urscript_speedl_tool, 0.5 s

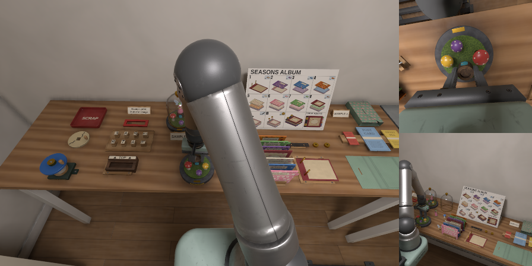R -12 710 421, 0 100 0, -100 0 8, 37. Base. Head 0 52. Camera 768, 0 78 62, 100 0 0

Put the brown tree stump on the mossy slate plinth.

speedl(in_tool([0.000, 0.000, 0.003, 0.00, 0.00, 0.00]), a=5)
rq_move(144)
set_base([0.000, 0.000, 0.000])
set_head([0.00, 0.00])
